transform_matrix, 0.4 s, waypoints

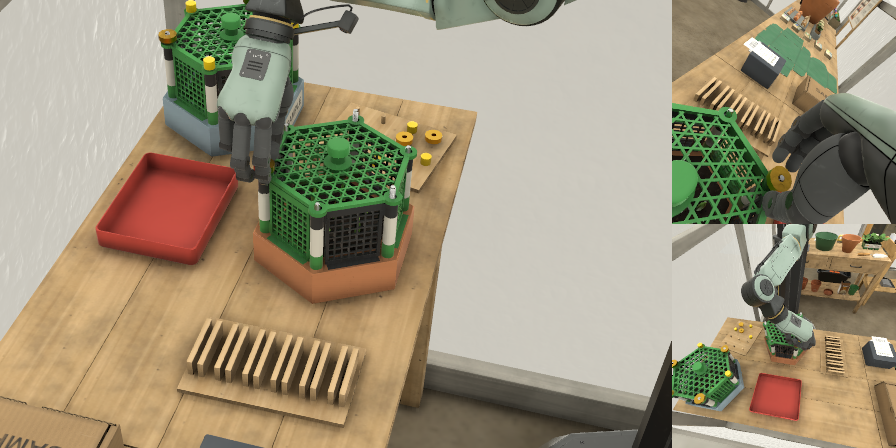R 459 -496 188, 2 1 -100, 81 59 2, 34, tips 19 30 148, 30 82 150, 8 83 150, -13 48 80. Camera 1018 432 1038, -44 -60 -67, -82 57 3
matrix: -0.591 0.807 0.018 0.459 0.807 0.591 0.010 -0.496 -0.003 0.020 -1.000 0.188; gripper: 0.034; thumb: 0.019 0.030 0.148; index: 0.030 0.082 0.150; middle: 0.008 0.083 0.150; ring: -0.013 0.048 0.080

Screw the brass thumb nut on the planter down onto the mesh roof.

matrix: -0.590 0.807 0.018 0.459 0.807 0.590 0.010 -0.497 -0.003 0.020 -1.000 0.186; gripper: 0.021; thumb: 0.019 0.036 0.148; index: 0.031 0.076 0.150; middle: 0.008 0.076 0.150; ring: -0.013 0.048 0.079
